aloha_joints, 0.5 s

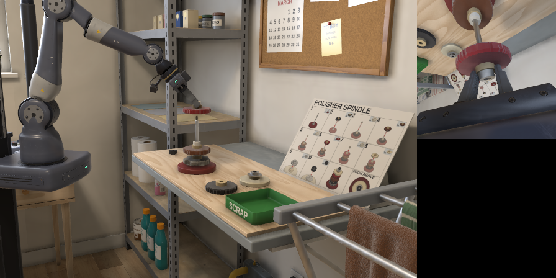R joints -17 20 92 -1 27 1, 578 158 1094, 63 19 -76, -29 96 0, 32. Torso joints 511. Base. Camera 950 -1282 1277, -22 95 -21, 98 22 0
[-0.298, 0.346, 1.614, -0.014, 0.466, 0.017, 0.29, 0.511, 0.000, 0.000, 0.000]

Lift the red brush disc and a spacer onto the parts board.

[-0.427, 0.400, 1.581, 0.008, 0.446, -0.006, 0.22, 0.511, 0.000, 0.000, 0.000]
